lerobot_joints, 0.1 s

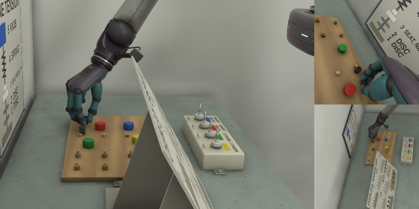R joints 19 72 8 77 -112 -25 59, 636 -37 27, 0 0 -100, 76 65 0, 8, tips 14 36 124, 24 59 126, 6 58 125, -10 40 61, -21 39 55. Torso joints 842. Base. Camera 511 1062 423, -4 -95 -30, -100 3 5
{"j1.pos": 19.4, "j2.pos": 72.1, "j3.pos": 8.4, "j4.pos": 77.4, "j5.pos": -111.7, "j6.pos": -25.1, "j7.pos": 59.5, "grip.pos": 8, "thumb_x.pos": 14.5, "thumb_y.pos": 36.0, "thumb_z.pos": 124.1, "index_x.pos": 23.7, "index_y.pos": 58.7, "index_z.pos": 125.7, "middle_x.pos": 6.4, "middle_y.pos": 58.4, "middle_z.pos": 125.3, "ring_x.pos": -9.8, "ring_y.pos": 40.0, "ring_z.pos": 61.4, "little_x.pos": -20.6, "little_y.pos": 39.1, "little_z.pos": 55.4, "t1.pos": 842.2, "forward.pos": 0.0, "left.pos": 0.0, "turn_left.pos": 0.0}

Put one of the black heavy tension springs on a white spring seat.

{"j1.pos": 19.1, "j2.pos": 67.2, "j3.pos": 8.0, "j4.pos": 81.8, "j5.pos": -111.9, "j6.pos": -25.4, "j7.pos": 60.2, "grip.pos": 0, "thumb_x.pos": 16.0, "thumb_y.pos": 45.5, "thumb_z.pos": 121.2, "index_x.pos": 22.3, "index_y.pos": 52.4, "index_z.pos": 123.5, "middle_x.pos": 5.5, "middle_y.pos": 53.4, "middle_z.pos": 123.3, "ring_x.pos": -9.9, "ring_y.pos": 40.1, "ring_z.pos": 59.8, "little_x.pos": -20.3, "little_y.pos": 39.1, "little_z.pos": 54.3, "t1.pos": 842.1, "forward.pos": 0.0, "left.pos": -0.1, "turn_left.pos": 0.0}
